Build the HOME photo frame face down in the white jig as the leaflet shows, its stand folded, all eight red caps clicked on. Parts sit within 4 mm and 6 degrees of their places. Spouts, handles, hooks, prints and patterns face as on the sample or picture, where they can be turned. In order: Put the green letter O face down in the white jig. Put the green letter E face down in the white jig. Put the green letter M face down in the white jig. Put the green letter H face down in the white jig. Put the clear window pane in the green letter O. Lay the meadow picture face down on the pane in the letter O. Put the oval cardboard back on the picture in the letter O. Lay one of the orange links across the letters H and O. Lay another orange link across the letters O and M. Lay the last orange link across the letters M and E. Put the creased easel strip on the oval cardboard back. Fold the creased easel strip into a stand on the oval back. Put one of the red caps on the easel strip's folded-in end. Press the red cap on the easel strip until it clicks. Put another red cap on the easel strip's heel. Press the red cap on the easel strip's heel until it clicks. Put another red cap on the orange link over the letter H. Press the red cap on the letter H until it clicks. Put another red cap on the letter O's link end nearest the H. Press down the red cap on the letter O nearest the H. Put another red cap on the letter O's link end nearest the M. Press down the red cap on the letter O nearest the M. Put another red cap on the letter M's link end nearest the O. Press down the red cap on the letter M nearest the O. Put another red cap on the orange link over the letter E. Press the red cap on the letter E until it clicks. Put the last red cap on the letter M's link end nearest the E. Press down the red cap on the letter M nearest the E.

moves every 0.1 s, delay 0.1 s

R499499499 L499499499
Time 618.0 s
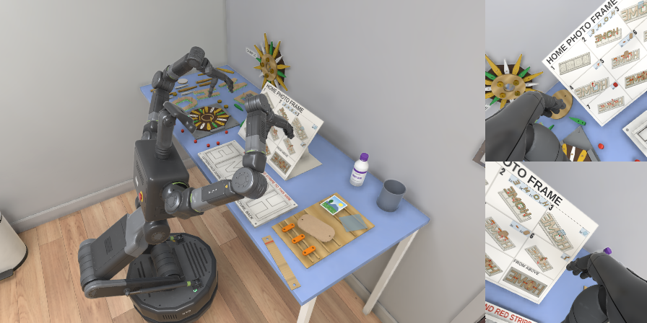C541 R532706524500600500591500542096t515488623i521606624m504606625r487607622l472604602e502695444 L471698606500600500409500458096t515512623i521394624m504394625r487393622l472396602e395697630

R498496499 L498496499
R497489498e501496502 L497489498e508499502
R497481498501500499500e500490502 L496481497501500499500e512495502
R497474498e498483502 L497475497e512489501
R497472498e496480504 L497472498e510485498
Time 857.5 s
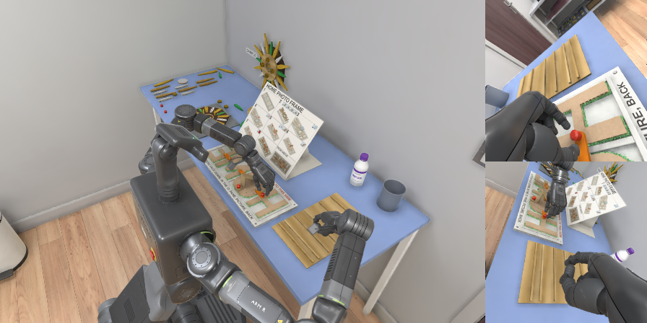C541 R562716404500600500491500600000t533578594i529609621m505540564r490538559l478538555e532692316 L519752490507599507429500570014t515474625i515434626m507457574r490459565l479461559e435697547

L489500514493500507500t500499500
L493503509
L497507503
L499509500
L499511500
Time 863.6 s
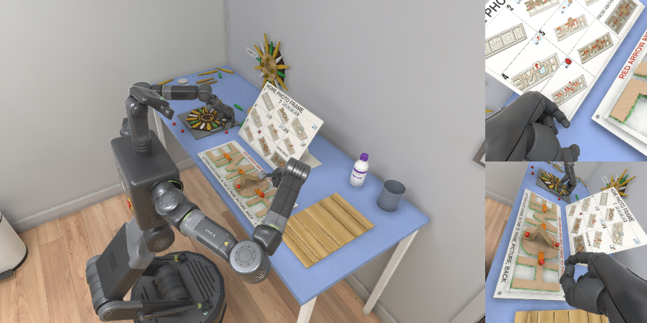C541 R531716455500600500491500600000t533578594i529609621m505540564r490538559l478538555e501692367 L477747605500600499401500488016t515474625i515431626m507456574r490460566l479461559e375697601

L496506528501489500500
L497504522500491500500
L498505512500494500500
L500500504
L500499500501500500500
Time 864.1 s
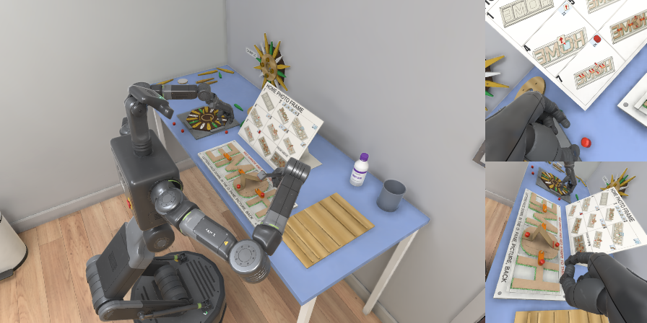C541 R531716455500600500491500600000t533578594i529609621m505540564r490538559l478538555e501692367 L476750616500600499404500472016t515474625i515431626m507456574r490460566l479461559e375697601

hold
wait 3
L500499498
hold
hold
hold
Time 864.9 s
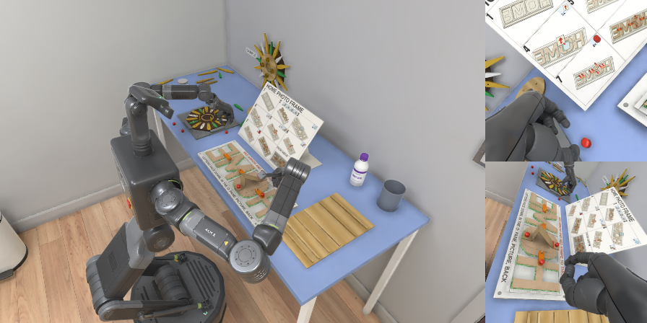C541 R531716455500600500491500600000t533578594i529609621m505540564r490538559l478538555e501692367 L476750616500600500404500473016t515474625i515431626m507456574r490460566l479461559e375697601

L499509500
L498520500
L498527500
L499525500
L499521500
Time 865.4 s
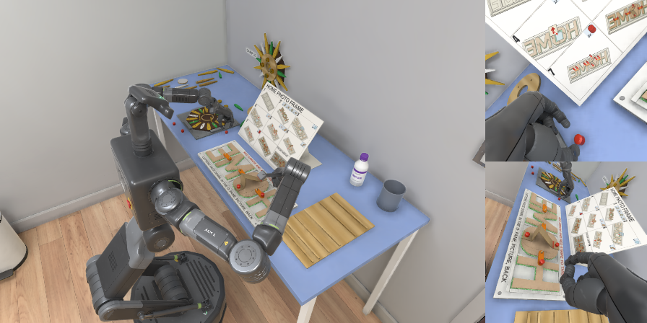C541 R531716455500600500491500600000t533578594i529609621m505540564r490538559l478538555e501692367 L475758616500600500404500473016t515474625i515431626m507456574r490460566l479461559e375699601

L499515499
L500507500
L500502500
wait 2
Lt500494500i500506500
hold
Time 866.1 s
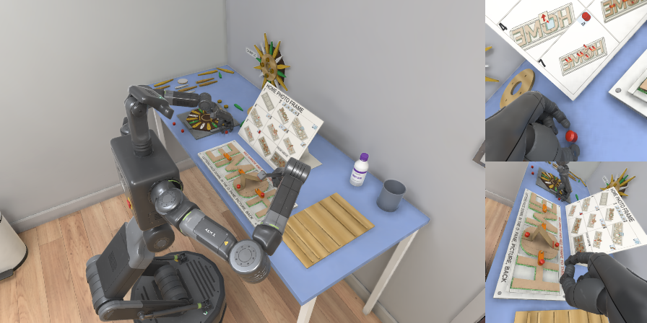C541 R531716455500600500491500600000t533578594i529609621m505540564r490538559l478538555e501692367 L475763616500600500404500473016t515474625i515431626m507456574r490460566l479461559e376701601

L499500499t500494500i500507500
Lt500495500i500507500
Lt500495500i501507500
L499500500t500499499i501504499
Lt501493498i502509497m500500499r500500499
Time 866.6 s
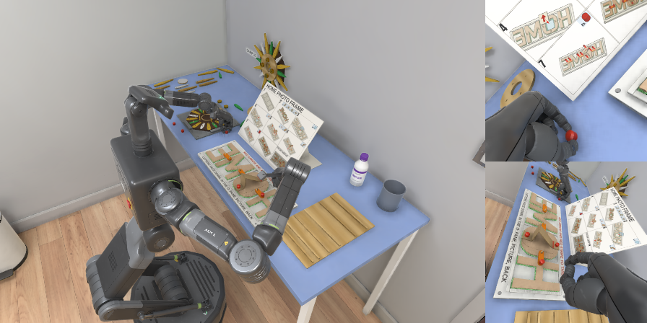C541 R531716455500600500491500600000t533578594i529609621m505540564r490538559l478538555e501692367 L475763616500600500404500473005t515467625i515439627m507456574r490460566l479461559e375701601

Lt501487495i502514494m500500497r500500497l500500497
Lt502482494i503516494
Lm500500497r500500497
Li502515495m500500497r500500497l501499498
Lt502484495m500500497l501499498
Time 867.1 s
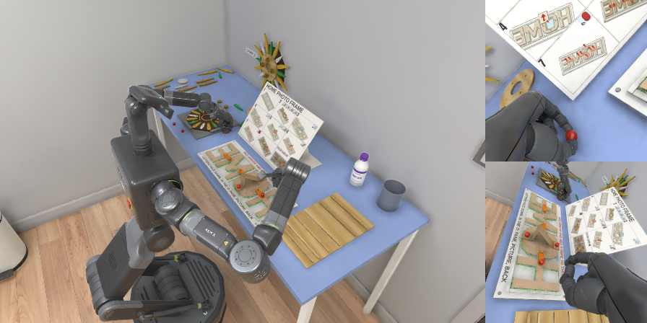C541 R531716455500600500491500600000t533578594i529609621m505540564r490538559l478538555e501692367 L475764616500600500404500473003t515467624i517441626m507456571r490460563l479460556e375701601

L500495500m500500497r500500497l500499498
L500487500
L500475500m500500497r500499497l500500498
L499467499
L500459498m500500497l500499498e498488500
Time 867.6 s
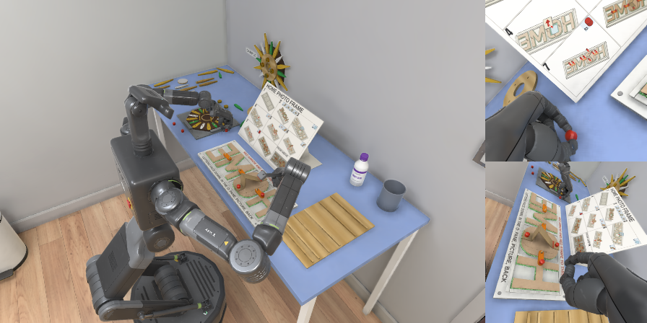C541 R531716455500600500491500600000t533578594i529609621m505540564r490538559l478538555e501692367 L475759616500600500404500473003t515467624i516441626m507456567r490460559l479459553e375700601

L501452496m500500497r499499498e500485500
L503450487
L507452474
L512464461m500499499r500498499l500500499
L515480452
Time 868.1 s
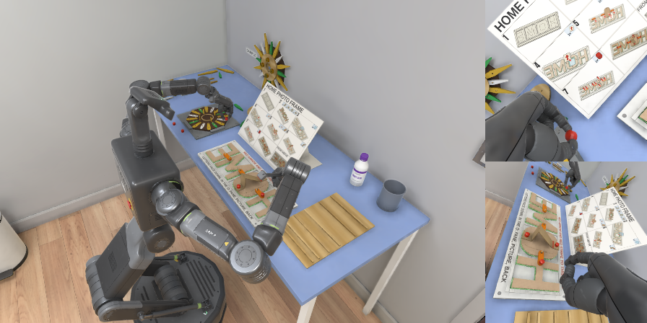C541 R531716455500600500491500600000t533578594i529609621m505540564r490538559l478538555e501692367 L477737611500600500404500473003t515467624i516441626m507456563r490458556l478458551e375694601

L517492447
L518497444e524490500
L518498444e529489499
L517499445e530488498
L517500445
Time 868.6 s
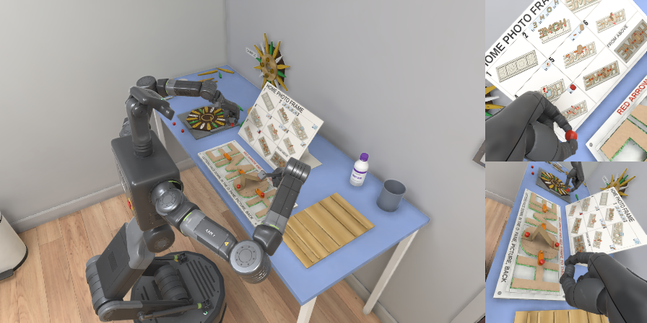C541 R531716455500600500491500600000t533578594i529609621m505540564r490538559l478538555e501692367 L485731585500600500404500473003t515467624i516441626m507455562r490457555l478458551e386689601

L517500444
L517500445
L517499445
L517498445e545488485
L517499445e545487482
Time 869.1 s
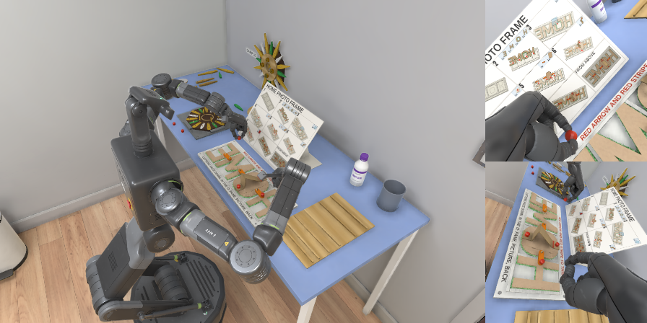C541 R531716455500600500491500600000t533578594i529609621m505540564r490538559l478538555e501692367 L494731557500600500404500473003t515467624i516441626m507455562r490457555l478458551e406685597

L516499445e546486477
L516500445
L517498445
L517498445
L516500446e542492463
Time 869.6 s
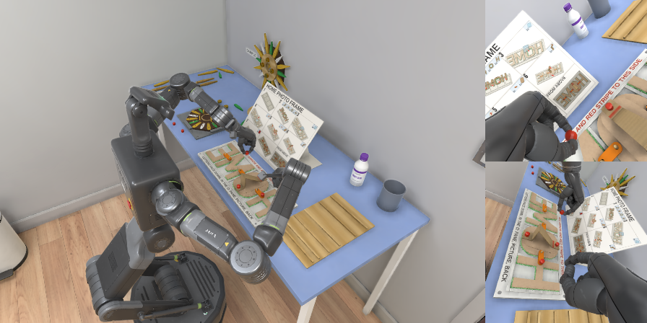C541 R531716455500600500491500600000t533578594i529609621m505540564r490538559l478538555e501692367 L503731529500600500404500473003t515467624i516441626m507455562r490457555l478458551e430679585

L516501445
L515507448
L513516455
L509526466
L505531482
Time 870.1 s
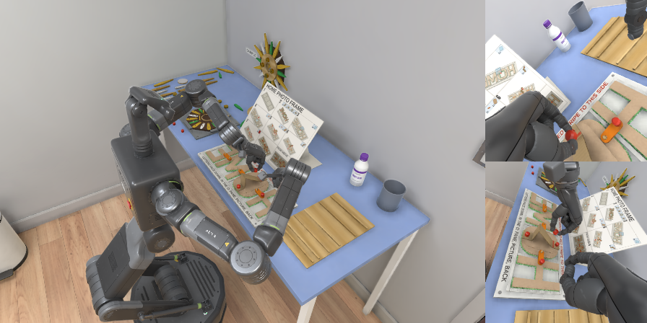C541 R531716455500600500491500600000t533578594i529609621m505540564r490538559l478538555e501692367 L511735503499600500404500473003t515467624i516441626m507455562r490457555l478458551e449678566

L501532494e509516493
L499528500e505513497
L498519501
L498508500
hold
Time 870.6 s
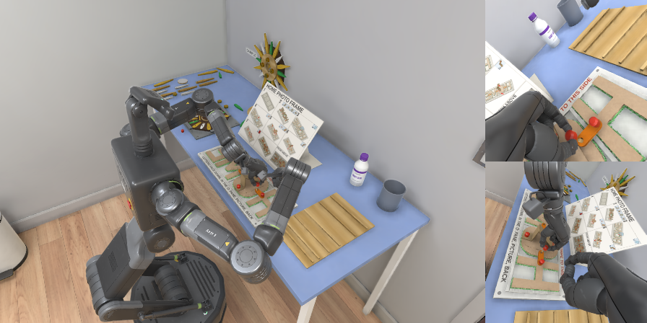C541 R531716455500600500491500600000t533578594i529609621m505540564r490538559l478538555e501691367 L513749498500600500404500473003t515467624i516441626m507455562r490457555l478458551e454685561

L499499500
hold
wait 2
L498498502
hold
hold
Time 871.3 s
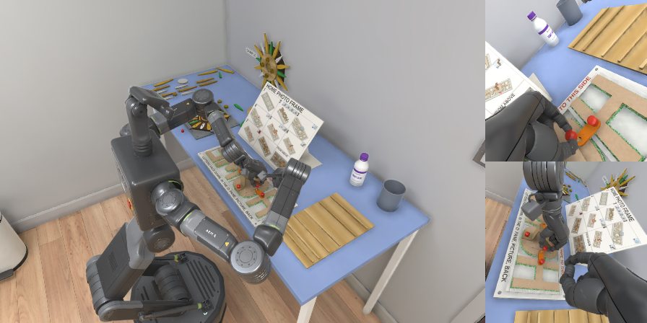C541 R531716455500600500491500600000t533578594i529609621m505540564r490538559l478538555e501692367 L513750498500600500404500473003t515467624i516441626m507455562r490457555l478458551e454686561

hold
L498505500
L498511500
L498512500
L499509501
L499507501
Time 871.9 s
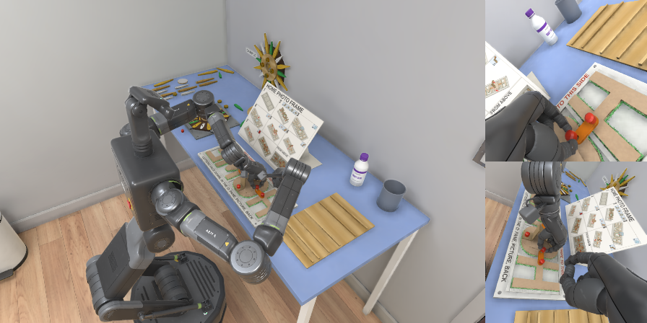C541 R531716455500600500491500600000t533578594i529609621m505540564r490538559l478538555e501692367 L513753498500600500404500473003t515467624i516441626m507455562r490457555l478458551e454688562

L499507500
L498504500
hold
hold
hold
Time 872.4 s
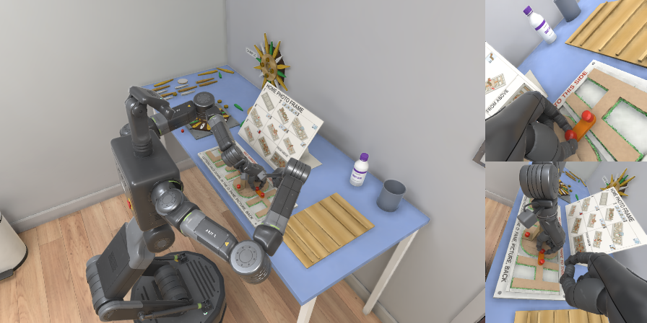C541 R531716455500600500491500600000t533578594i529609621m505540564r490538559l478538555e501692367 L513755498500600500404500473003t515466624i516441626m507455562r490457555l478458551e455690562

Lt501492498i501508498
Lt501500500i500500501
Lt500501500i500499500
Lt500502500i500499499
Lt500502500i500499499
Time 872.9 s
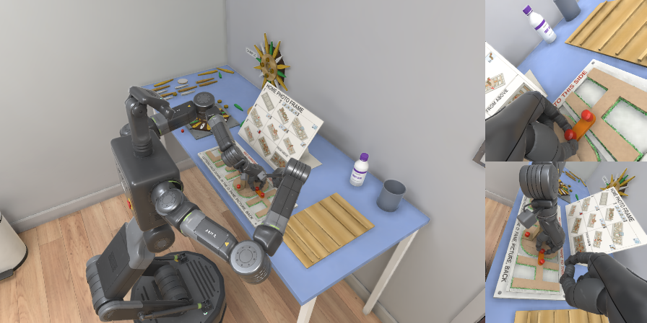C541 R531716455500600500491500600000t533578594i529609621m505540564r490538559l478538555e501692367 L513756498500600500404500473005t516468624i515439626m507455562r490457555l478458551e455690562

Lt500503500i500497500
Lt500504500i500494500m500501504r500502504l500501503
Lt500503500i500496500
Lm499501508r500502507l501502506
Lm499500505r500500504l501501503
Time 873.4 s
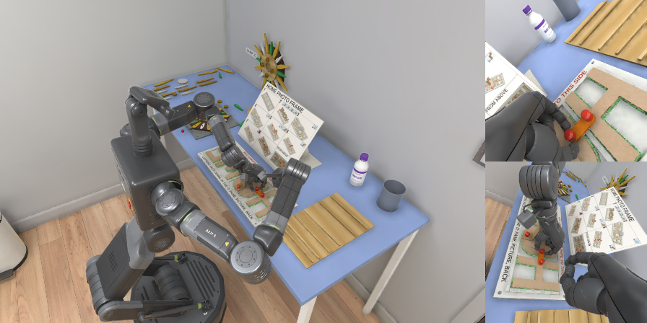C541 R531716455500600500491500600000t533578594i529609621m505540564r490538559l478538555e501692367 L513756498500600500404500473012t515472624i516434626m507456566r490459559l478459553e455690562

Lm500499504r500500504l500499503
L499498501m500500502l500500502
L499495501m500500502r500500502
L499490500m500500502r500500502
L499487500m500500502l501500501
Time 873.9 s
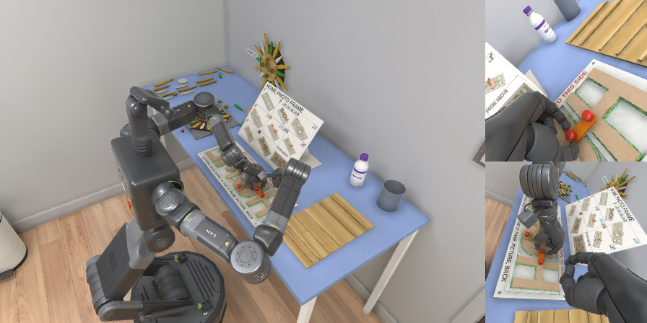C541 R531716455500600500491500600000t533578594i529609621m505540564r490538559l478538555e501692367 L513755498500600500404500473012t515472624i516434626m506456572r490459564l478460558e454690562

L499486500m500500502r500501501
L493489500e498491501
L484494498l500501501e497492503
L482500497e498497503
L489503498
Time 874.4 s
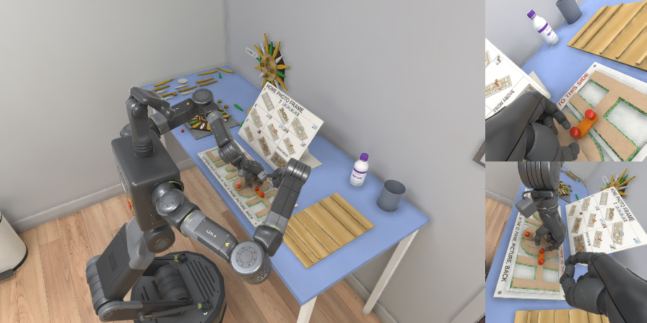C541 R531716455500600500491500600000t533578594i529609621m505540564r490538559l478538555e501692367 L509751497500600500404500473012t515472624i516434626m506456574r490460566l479461559e454686562

L496507500
L499509500
L498511500i499500500
hold
L497510500
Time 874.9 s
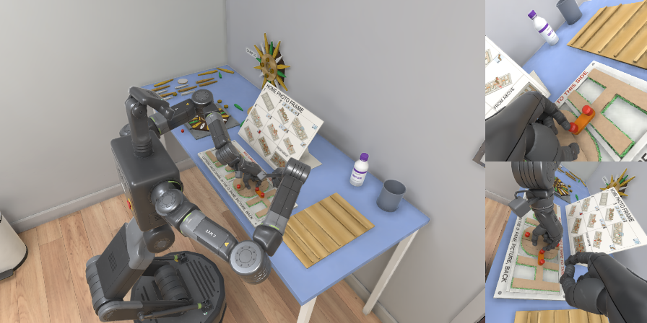C541 R531716455500600500491500600000t533578594i529609621m505540564r490538559l478538555e501692367 L508752497502600500404502473011t515472624i515435625m506456574r490460566l479461560e454687563

L497510501i500499500
hold
L497508501t500502500i500496501
L497498501i500495501
L497485501
L499468501i499496501e496479500
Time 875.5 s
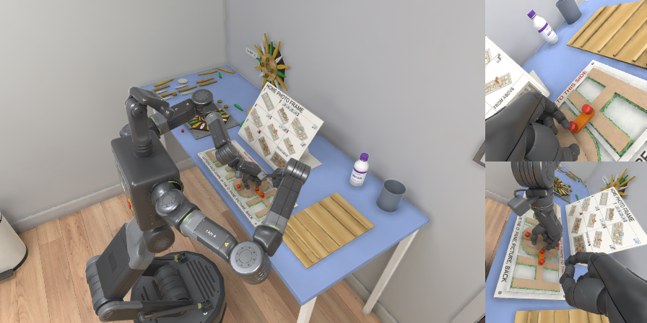C541 R531716455500600500491500600000t533578594i529609621m505540564r490538559l478538555e501692367 L508751497501600500404501473015t515474624i515432625m506456574r490460566l479461560e453687563

L498455503i499500500
L488456513500502500500i500502500
L477463527500505500500
L468477540500507500500
L464489546499508500500e453498546
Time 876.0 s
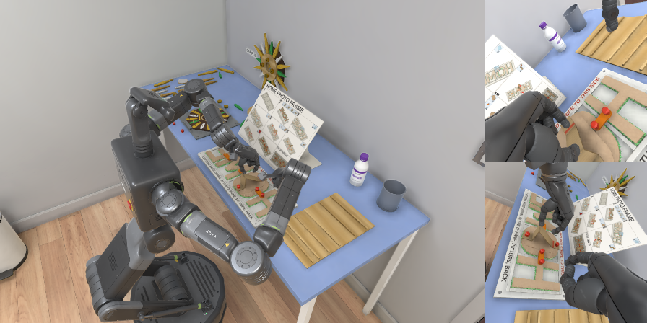C541 R531716455500600501491499600000t533578594i529609621m505540564r490538559l478538555e501692367 L502733504500600500403500477015t515474624i515432626m506456574r490460566l479461560e446677569

L463497548500509500500
L463498548500509500500
L462499547500509501500
L462500548500509501500e431513534
L462500548500509500500e426513527
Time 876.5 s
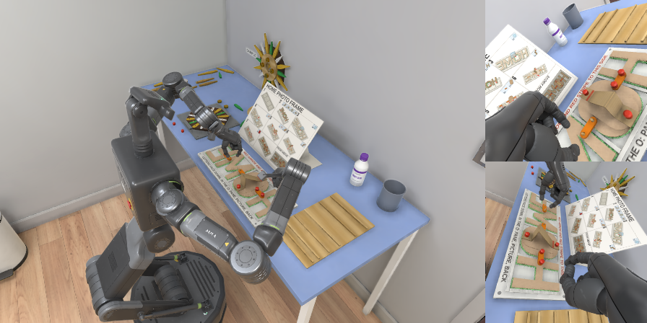C541 R531716455500600500491500600000t533578594i529609621m505540564r490538559l478538555e501692367 L484731528500600500400500492015t515474624i515432626m506456574r490460566l479461560e419680591

L462499549500509500500
L462500548500509500500
L462499549500509500500
L462500548500509501500
L462499549501509501500
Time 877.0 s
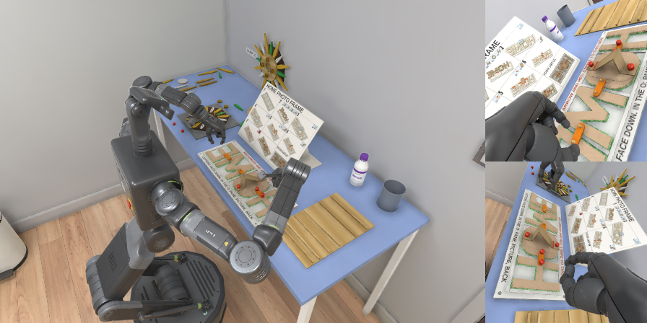C541 R531716455500600500491500600000t533578594i529609621m505540564r490538559l478538555e501692367 L465732552501600499400501508015t515474624i515432626m506456574r490460566l479461560e380689601

L464500548501509500500
L464500548500509500500
L463500548500509500500
L463500548501509501500
L463500549501510501500
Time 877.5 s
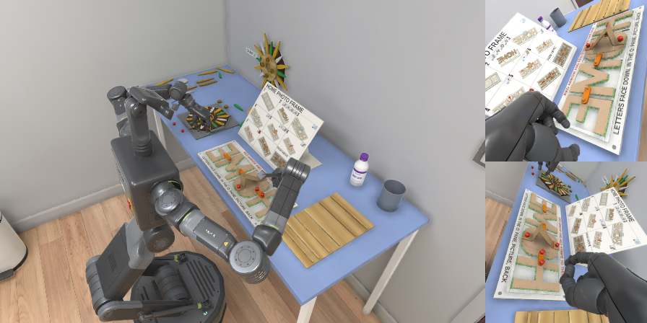C541 R531716455500600500491500600000t533578594i529609621m505540564r490538559l478538555e501692367 L447732576501600499403501523015t515474624i515432626m506456574r490460566l479461560e350699594

L464499548501510500500
L464500548500509500500e481507488
L464500547500509501500e489507492
Re502502501 L464501548500509501500e494506495
L464502548501509501500
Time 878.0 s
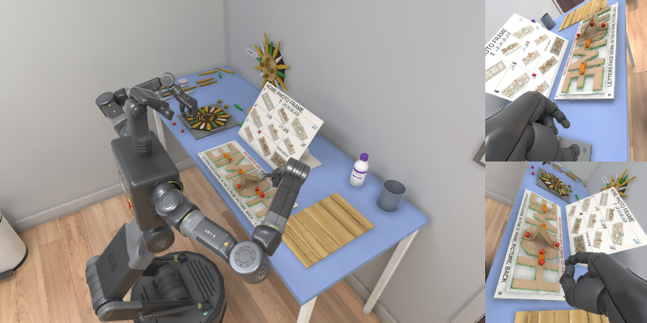C541 R531716455500600500491500600000t533578594i529609621m505540564r490538559l478538555e501693367 L430732598501600499407501536015t515474624i515432626m506456574r490460566l479461560e338703587

L467510544501509500500
L471520538501508501500
L482530525
L492534513501502501500
L498533503
